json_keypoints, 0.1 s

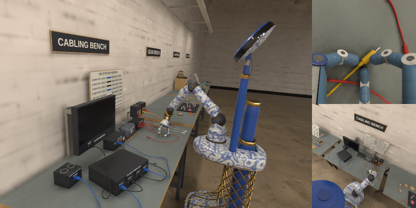R 532 -20 7, 13 52 -84, 95 19 27, 23, tips 0 -18 131, 17 10 132, -17 11 132. Base. Camera 97 1527 702, 30 -92 -24, -95 -32 6
{"arm": {"points": [515.4, -82.6, 107.7, 511.4, -24.2, 0.8, 551.9, -16.1, 12.3], "thumb": [0.0, -18.4, 131.3], "index": [17.1, 10.2, 132.3], "middle": [-16.6, 11.2, 132.3]}, "base": [0.0, 0.0, 0.000]}

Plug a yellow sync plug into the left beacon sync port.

{"arm": {"points": [515.4, -82.7, 102.7, 511.7, -23.9, -4.1, 552.2, -15.8, 7.7], "thumb": [0.0, -18.9, 132.9], "index": [16.6, 9.9, 132.2], "middle": [-16.5, 8.7, 132.2]}, "base": [0.2, 0.0, -0.001]}
